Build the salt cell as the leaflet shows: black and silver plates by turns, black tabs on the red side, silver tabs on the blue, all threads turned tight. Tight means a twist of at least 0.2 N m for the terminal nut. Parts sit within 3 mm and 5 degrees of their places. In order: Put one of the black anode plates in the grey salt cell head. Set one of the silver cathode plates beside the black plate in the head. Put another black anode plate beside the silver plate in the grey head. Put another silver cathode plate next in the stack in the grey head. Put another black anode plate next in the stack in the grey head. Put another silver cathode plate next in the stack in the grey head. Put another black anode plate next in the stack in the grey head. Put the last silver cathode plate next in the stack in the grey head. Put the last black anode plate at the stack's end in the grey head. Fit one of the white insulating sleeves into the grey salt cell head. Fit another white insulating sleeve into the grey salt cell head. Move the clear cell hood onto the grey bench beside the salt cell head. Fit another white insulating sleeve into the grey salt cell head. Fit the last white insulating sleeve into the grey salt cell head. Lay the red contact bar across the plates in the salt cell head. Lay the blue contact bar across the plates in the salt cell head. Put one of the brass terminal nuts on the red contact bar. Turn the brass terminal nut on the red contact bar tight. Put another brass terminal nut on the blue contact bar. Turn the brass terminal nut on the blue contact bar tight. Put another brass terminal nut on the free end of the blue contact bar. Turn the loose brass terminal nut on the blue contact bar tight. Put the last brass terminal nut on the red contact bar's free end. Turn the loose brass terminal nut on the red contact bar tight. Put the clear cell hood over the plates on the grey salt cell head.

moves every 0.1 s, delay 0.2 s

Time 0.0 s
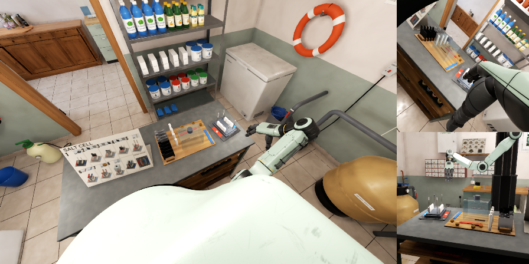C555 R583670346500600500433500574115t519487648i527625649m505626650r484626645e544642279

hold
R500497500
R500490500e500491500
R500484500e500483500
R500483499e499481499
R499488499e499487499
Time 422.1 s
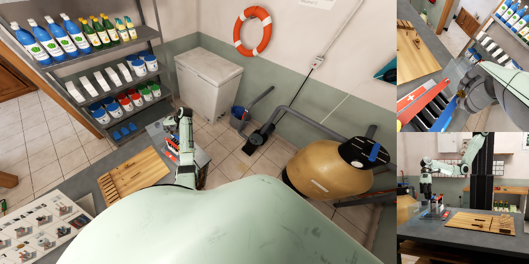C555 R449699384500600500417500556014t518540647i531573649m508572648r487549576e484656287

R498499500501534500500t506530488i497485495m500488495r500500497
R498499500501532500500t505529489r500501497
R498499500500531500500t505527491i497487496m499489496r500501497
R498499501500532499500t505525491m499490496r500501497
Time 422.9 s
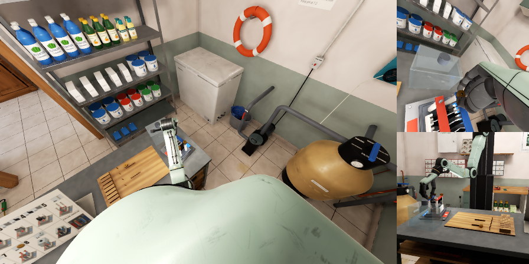C555 R449699383500600500503500600013t519539648i531572650m507571648r487551568e477662273

R499500501500534500500t504515495
R499500501500535499500t504515496m500496498
R499499501499537499500
R499499501499539499500t504518494i498491497m500494497
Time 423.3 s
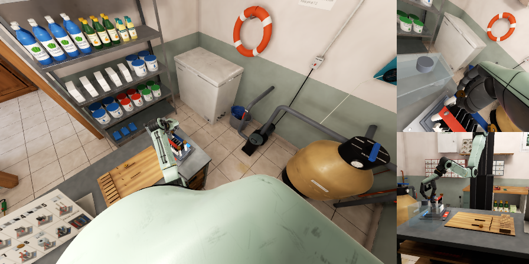C555 R449699383499600501552500585014t519539648i531572649m508571649r487551567e470659278

R499500501500541499500
R500499501500538499500t504519494i498490497m500493497
R500499501499524499500t504519494i498489497
hold
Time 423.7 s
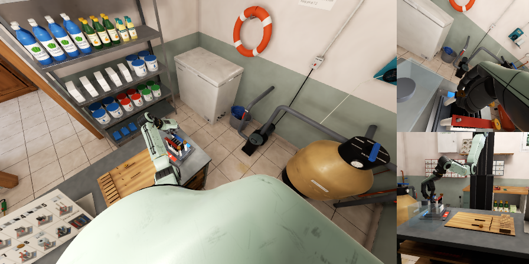C555 R449699383500600501591500542014t519539648i531573649m508571648r487551567e461650290

hold
R501499501500500500500
Rt503514496i498492497m500495498
R500499501500498500500t501505499i499498499m500498499
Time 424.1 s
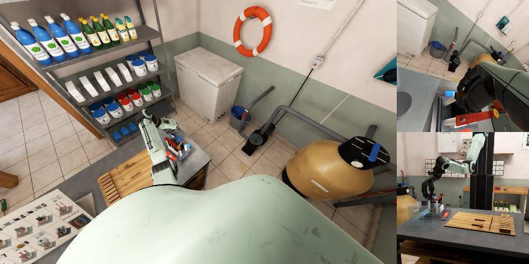C555 R448699383500600500594500535014t519539648i531572650m508571648r487551567e460648292

R500499501500496500500t500499500i500501500m500501500
R500499501500496500500
R500500500500493500500i500501500m500501500
R500500500500480500500t500500499i500501500m500501500
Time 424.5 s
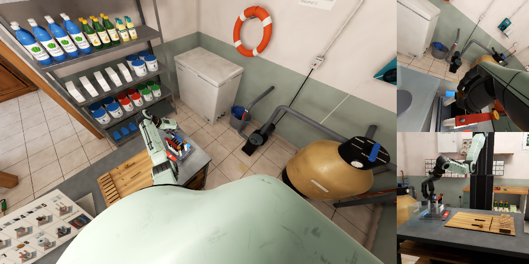C555 R448698384500600500592500539017t519537648i531573650m508573649r487551567e460649291

R500500500500467500500t500498500i500503500m500503500
R500500500500462500500t500497500i500504500m500504500
R501500500500462500500t500497500i500503500
R500500500500463501500
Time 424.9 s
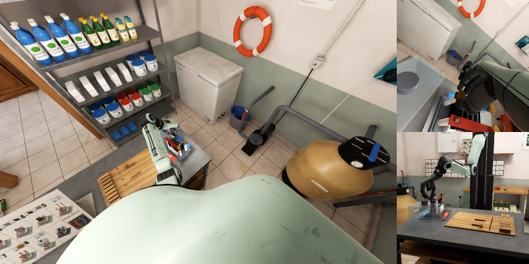C555 R448698384501600500567500574022t519535648i531576650m508576649r487551567e467656282

R500501500500465501500t501500500i500502500r500498505
R500501500501466501500m500501500r500499506
R500500499501467501500r500499506
R501500499500468501500m500501501r500499507
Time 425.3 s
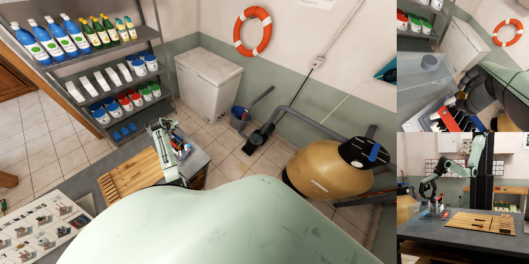C555 R448698384501600499524500597026t519533648i531578650m508577649r487550570e473660276

R501501500500468501500t500499500
R500501500500468501500r500499505
R500500500500468501500m500501500
R500500500499468500500
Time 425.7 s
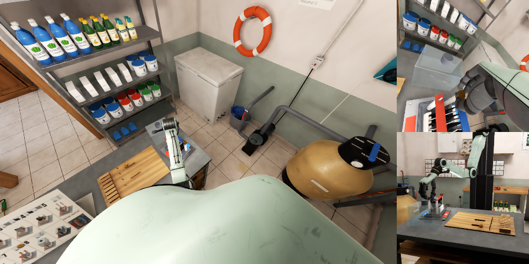C555 R448698384501600500475500597026t520533648i531579650m508579650r487549578e479662274

R500500500499468500500
R500501500499466501500
R500501500499465501500
R500500500499464501500t500502500i500497500m500497500
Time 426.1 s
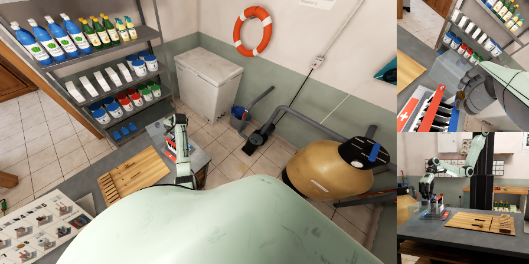C555 R448698384501600501426500568027t519533648i531579650m508580650r487549580e483658283

R500499500499462500500t500504500i500495500m500495500
R500499500498464500500
R500499500498478501500t500503500i500495500m500495500
R500500500499497501500t500501500i499499500m500499500
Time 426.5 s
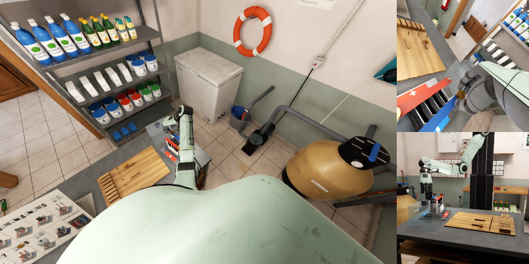C555 R448698384501600501402500518021t520535648i531575650m508575650r487549580e485649297

R499500499499517500500t501511497i499495498m500496498r500500498
R499500498499532500500t502522493i498491497m500492496r500500496
R499500498500537500500t503527490i498488495m500489494
R499499499500536500500t504529489i498486495m499488495r500500496
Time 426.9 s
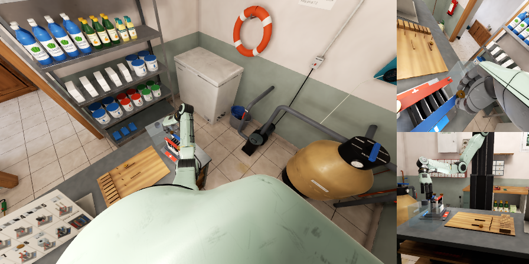C555 R449699383500600500407500537015t519538648i531573649m508572649r487549578e485653292

R499499500500536500500t505527490r500500497
R499499500501535500500i498487495r500500497
R498499500501533499500t505525490m500491495r500501497
R498499500500532499500t505524491i497489496m501492496r500501497
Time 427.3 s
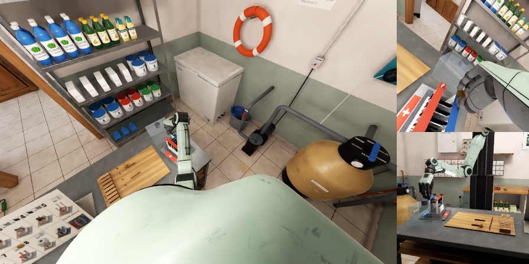C555 R449699383500600500440500580013t518539647i531572649m507570648r487549573e483660279

R498499501500532500500t505521493i497490497m501493497r500501497
R498499501501532500500t505520493r500501497
R498499500501532499500t504519493m500493497r500501497
R498499501500532499500t504518494i498490496m500494497r500501498
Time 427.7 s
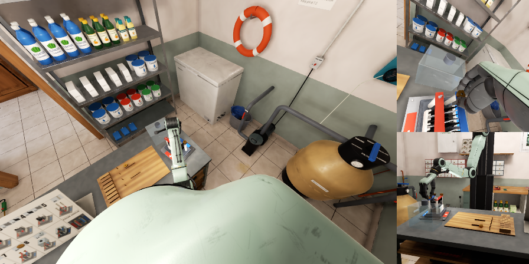C555 R449699383500600499479501598013t519539648i531573649m508571648r487550570e480662275

R499499501500533500500t503516494r500501499
R499499501500534500500t503517495i499491497
R499499501500535499500t503518494i498490497
R499499501500536499500t504522492i498489496m499492496
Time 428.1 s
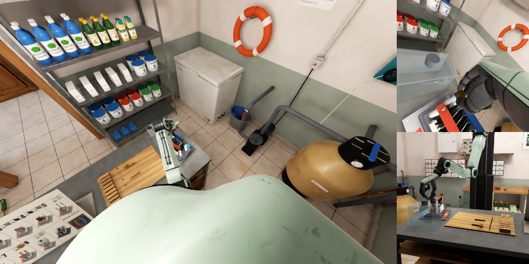C555 R449699383499600500534500594014t519539647i531573649m508571648r487551568e473661275

R499499501500538499500m499492497
R499499501500540499500
R500499501499541499500t504523492i498488496
R500498501499531499500
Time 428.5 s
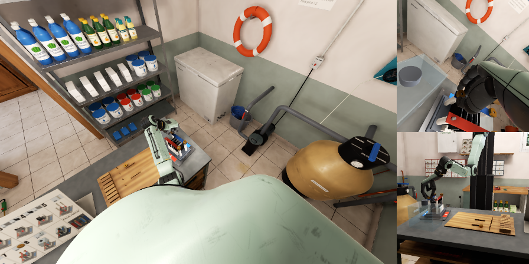C555 R449699383500600501580500560013t519539647i531573649m507571648r487551568e465654285

R500498501500515499500
hold
Rt505521492i498489496
Rt504520493
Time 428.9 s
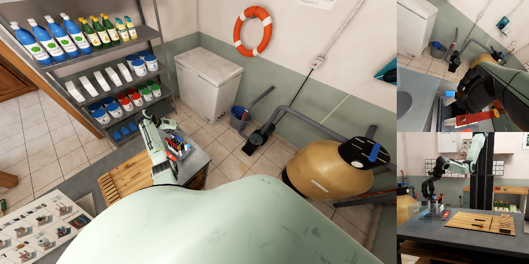C555 R448699383500600501594499535013t519540647i531573649m507571648r487551568e460648292

R501499501499499500500t502510497i499494498m500496498
R501499501500497500500t499500500i499500500m500500501
R500499501500496500500i500501500m500501500
R500499501500496500500t500500499
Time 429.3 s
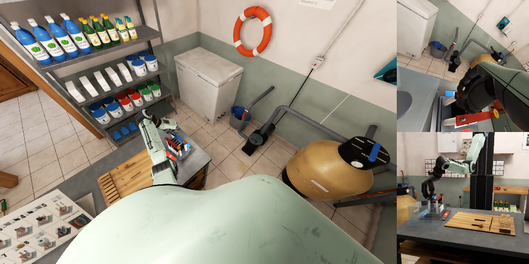C555 R449699383501600500593499537014t519538648i531573649m507571648r487551568e460649292

R500499501500487500500i500501500m500501500
R500500500500473501500t500500499i500501500m500501500
R500500499500463501500t500499500i500503500m500503500
R501500500500461500500t500498500m500503499
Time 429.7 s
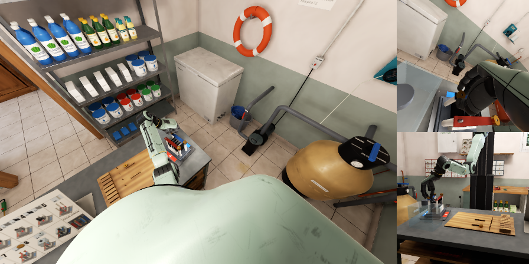C555 R448698383500600500586500551018t519536647i531574649m507573649r487551568e462650289

R500500500501463500500m500503499
R500501500501464500500m500501500
R500501500500465500500r500500501
R501501499500467501500t501500501i500501500m501501501r500498505
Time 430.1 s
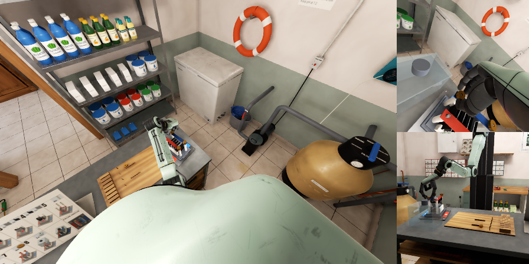C555 R448698384501600500537500593023t519535647i531577649m507576648r487551568e472660276

R501500499500468501500t501499501i500502500m501502501r500499506
R500501499500468501500r500499506
R500500500500468501500t500499501i500501501m500502501r500499506
R500501500500468501500r500498505
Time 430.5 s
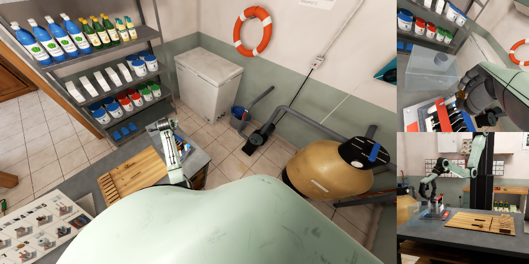C555 R448698384501600500493500600025t519534648i531578649m508577649r487550573e477662274

R500501501499468501500m500501500r500499504
R500500500499468501500
R500500500499467501500
R501500500499466500500r500500501
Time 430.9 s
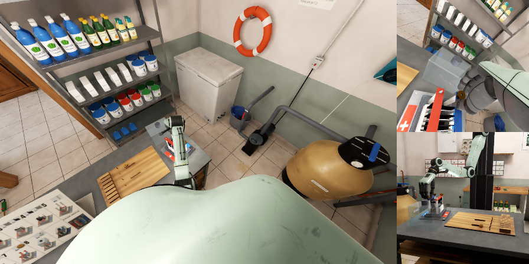C555 R448698384501600501446500584027t519533649i531579650m508579650r487548579e481661277

R500500500499464500500t500502500i500497500m500499500
R500501500499463501500t500506500i500494500m500496500
R500500500499462501500i500494500
R500500499498470500500t500505500m500496500
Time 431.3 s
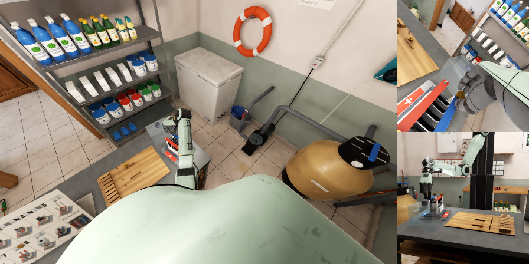C555 R448699384501600501408500538023t519535649i531576650m508578650r487549580e485653291

Rt500502499m501500500
R499499499499507500500t501510497i499495498m500497499r500500499
R499500499500525500500t501518494i498490496m500494497r500500496
R499500499500535500500t501516495i498492497
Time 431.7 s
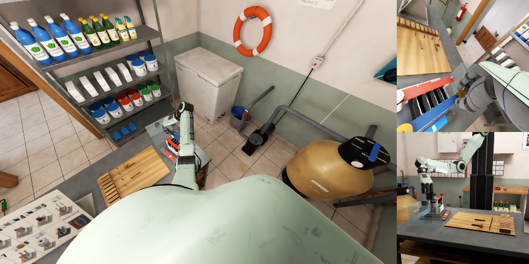C555 R449699383500600500402500518018t520537649i531573650m508575649r487549580e485649297

R499499500500537501500t503517495i498491497r500500496
R499499500500537500500t504520494i498490497m500494498r500500497
R499499500500536500500t505521493i498489496m500493497r500500497
R499499500501534500500r500500497
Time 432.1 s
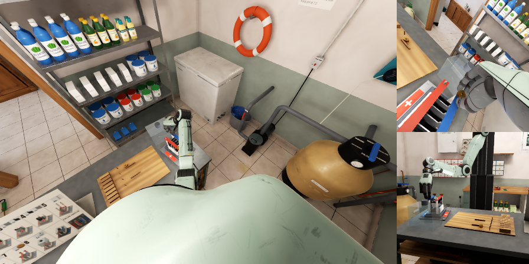C555 R449699383500600500425500567014t518539648i531572650m508573648r487549575e483658283

R499499501501532500500t505520494r500501497
R499499501500532500500t504518495i498490497m499494498r500501497
R499499501500532500500
R499499501500532499500t504517495r500501497
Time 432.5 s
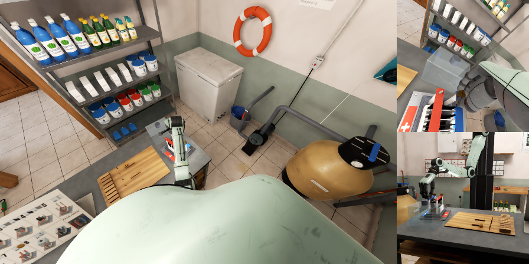C555 R449699383500600500461500592014t518539648i531572650m508573648r487549571e481661276

R499499501500532499500t504516495i498491497m500496498
R499499501501533499500t504514496r500501498
R499499501501534499500t504513496i499492497m500497498r500501499
R499499501500534499500i499492498m500497499
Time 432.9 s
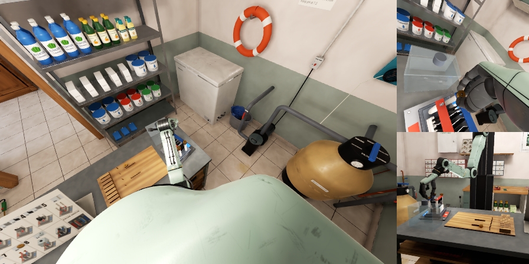C555 R449699383499600500509500600014t519539648i531572650m508572649r487550568e477662274

R500499501500536499500
R500499501500537500500
R500499501499539500500
R500499501499540499500
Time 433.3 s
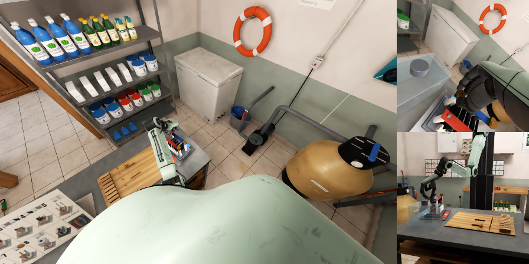C555 R449699383500600500559500581014t519539648i531572650m508572649r487551567e470659278

R500499501499538499500t504512497
R500499500500524499500i498493497m500498499
R500499500500509499500
Rt504512497
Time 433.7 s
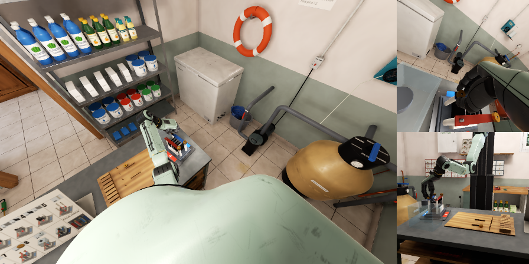C555 R449699383500600501593500536014t519539648i531571650m508572649r487551567e461649291

hold
Rt502510497i499494498
R501499500500498500500t501503499i500498499m500499499
R501499500500496500500t500499500i500501500m500501500
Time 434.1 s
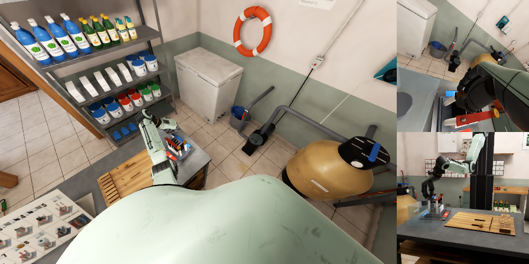C555 R448699383500600500594500535015t519539648i531572650m508573649r487551567e460648292

R500499500500495500500
R500499500500493500500t500499500m500502500
R500500500500481500500i500501500
R500500500500467500500t500497500i500503500m500503500
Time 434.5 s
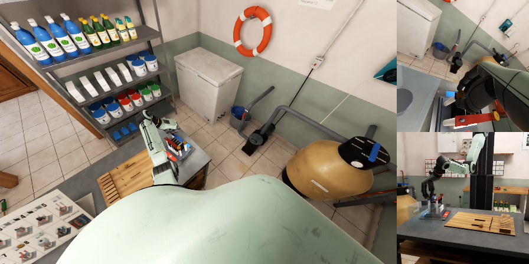C555 R448698383500600500591500542018t519537649i531574650m508574649r487551567e461650290

R500500499500461500500t500496500i500504500m500504500
R501500499500462500500
R501500500500463500500i500503500r500499503
R500500500501465501500m500500501r500498507
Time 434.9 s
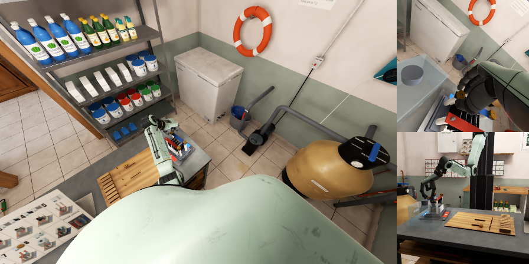C555 R448698384501600499556500583026t519533649i531577650m508578649r487551567e469658279

R500501500501466501500t500501500m500500501r500497508
R500501500500466501500r500498508
R500500500500467501500r500499505
R500500500500468501500r500500504
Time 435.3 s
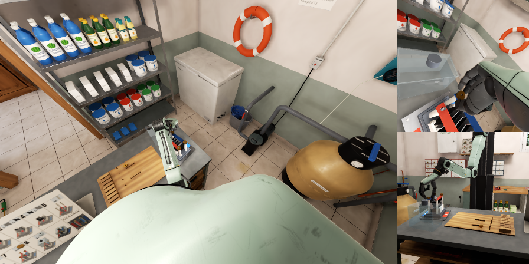C555 R448698383501600500512500599027t519533649i531579650m508579650r487549575e475661274

R500500500500468501500
R500500500500468501500
R500500500500468501500
R500500500500467501500
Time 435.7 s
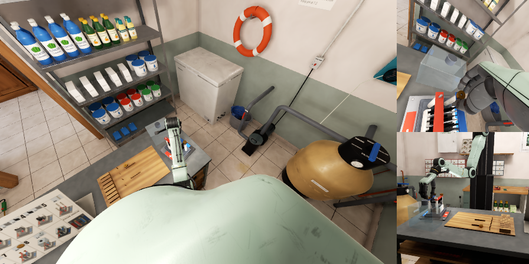C555 R448698383501600500463500593026t519533649i531579650m508579650r487548580e480662275

R500500500499466500500
R500500500499465500500
R500500500499464501500t500503500i499497500m500497500
R500500500499462501500t500505500i499495500m500496500
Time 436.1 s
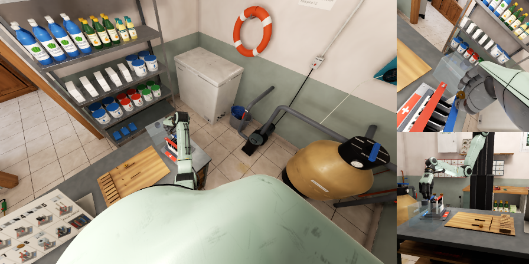C555 R448698383501600501418500557026t519533649i531579650m508579650r487548580e484657286

R500500500499463500500t500505500i500495500m500496500
R500499500499478500500t500500499i500495500m500496500
R500499500499497501500t500506498i500498499m500498499r500500499
R499500499499516501500t501516495i499494497m500495497r500500497
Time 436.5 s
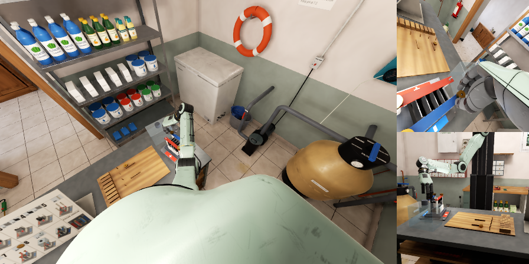C555 R448699383501600501401500513019t520536649i531574650m508574650r487548580e484648299

R499500499499532500500t502521494i499493497m500494497r500500496
R499499499500538500500t503524493i498491497m500492497
R499499499501537500500t505526491i498489496m500491496r500500496
R498499500501535500500t506528489i497487495m499489495
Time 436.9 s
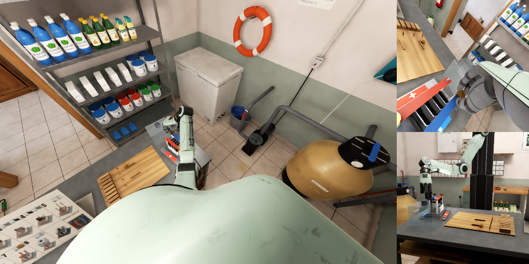C555 R449699383500600500414500550014t518540648i531573649m508573648r487548576e484655289

R498499501500534500500t506527490r500500497
R498499501500533500500t506525491i498488496m500490496r500501497
R498499501501532500500t506524491m500491496r500501497
R498499501501532499500t505522492i498489497m500493497r500501497
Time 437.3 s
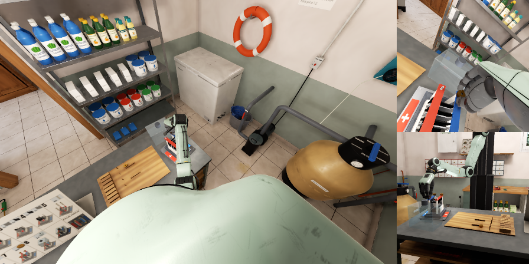C555 R449699383500600499450501587013t518540648i530573649m507572648r487549572e482661278

R498499501500532499500t505521493i498490497r500501497
R498499501500532500500t505520493m500494497
R499499501501532500500t505519494i498491497m500494498r500501498
R499499501501533499500t505518494r500502499
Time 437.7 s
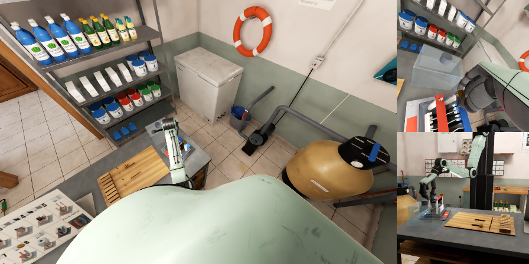C555 R449699383500600499491501600013t518540648i531573649m507572648r487550569e479662274

R499499502500534499500m500495498
R499499502500535499500t504517495
R499499502500537499500
R499499502500538499500
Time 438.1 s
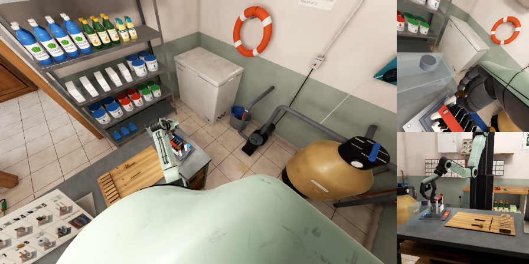C555 R449699383500600500547500588014t519540648i531573649m507572648r487552567e471660277

R500499501500539500500
R500499501499541500500i499492497
R500499501499532499500
R501499501500515499500
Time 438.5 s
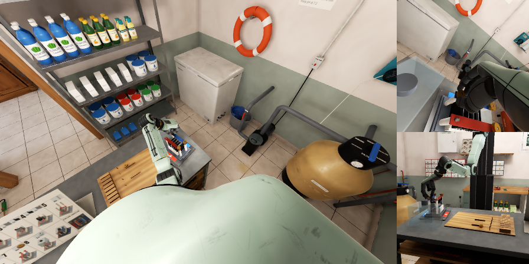C555 R448699383499600501584501554014t519539648i531573649m507572648r487552568e465654285

R501498501500504499500
hold
hold
R501499501500498500500t502509498i499496499m500498499
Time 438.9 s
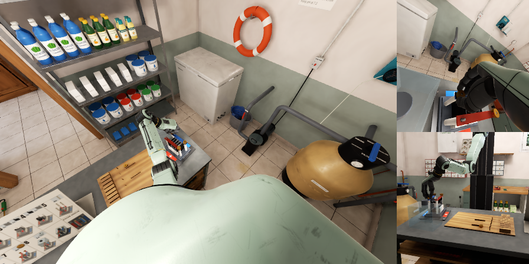C555 R448699383500600500594500535014t519539648i531573649m507572648r487552568e460648292

R501499501500496500500t499500500i500499500m500499500
R501499501500496500500t500499500i500501500m500501500
R501499501500493500500
R500500500500480500500t500500499i500501500m500502500
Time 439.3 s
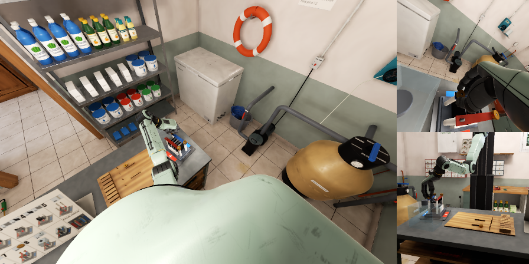C555 R448699383500600500592500538016t518538649i531573650m507572649r487552568e461649291

R500500500500467500500i500502500
R500500499500462500500t500498500i500504500m500503500
R501500499500462500500t500498500i500503500m500503500
R501500500500463500500m500502500
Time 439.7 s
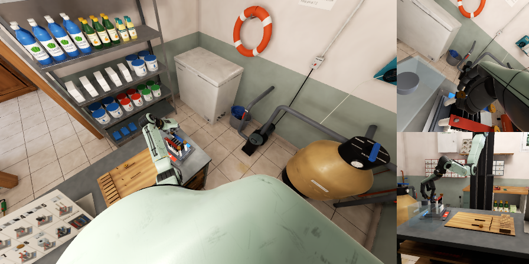C555 R448698384500600500567500574020t519536648i531575649m507575649r487552568e467656282

R500500500501464500500i500501500m500501500r500498505
R500500500501466501500t501499500i500501500m501501500r500497508
R500501500500467501500i500502501m501502501r500497508
R500500500500467501500r500499506
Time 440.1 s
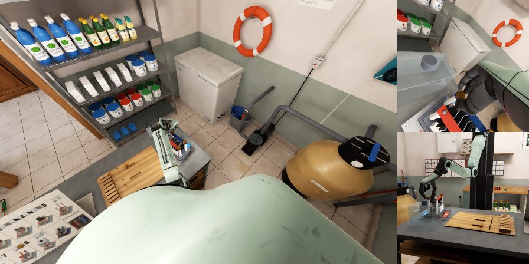C555 R448698383501600500524500597024t519534648i531577649m507577649r487551570e473660275

R500500500500468501500r500500504
R500500500500468501500r500500503
R500500500500468501500
R500500500500468501500
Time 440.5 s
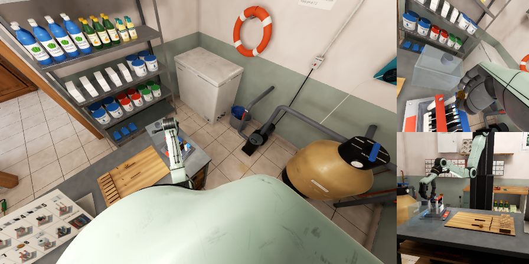C555 R448698383501600500469500595026t519534648i531579650m508579650r487549578e480662275

R500500500499467500500r500500501
R500500500499466500500
R500500500499465501500
R500501500499464501500t500502500i500496499m500497500
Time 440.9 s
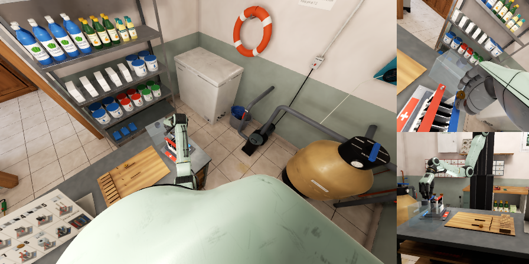C555 R448698384501600501427500568026t519533648i531579650m508579650r487549580e483658283

R500500500499462500500t500504500i500494499m500495500
R500499500499463500500i499494500
R499499500499478501500t500504500m500495500
R499499500499495501500t500499500i500496500m500495500
